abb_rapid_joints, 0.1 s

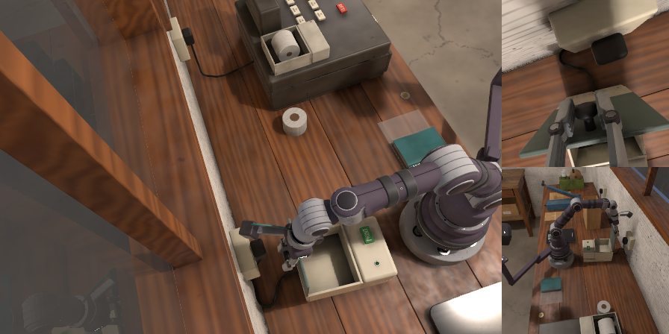R joints -44 33 2 68 5 64 0, 263 248 202, 20 16 -97, 64 -76 0, 21. Camera 173 380 878, 31 -35 -89, -88 -46 -12
MoveAbsJ [-43.8,33.1,1.6,68.2,5.3,63.8,-0.2], vmax, fine, tool0;
g_MoveTo 21.5;

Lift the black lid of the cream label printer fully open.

MoveAbsJ [-43.7,36.9,1.6,63.7,5.1,62.6,-0.1], vmax, fine, tool0;
g_MoveTo 19.8;
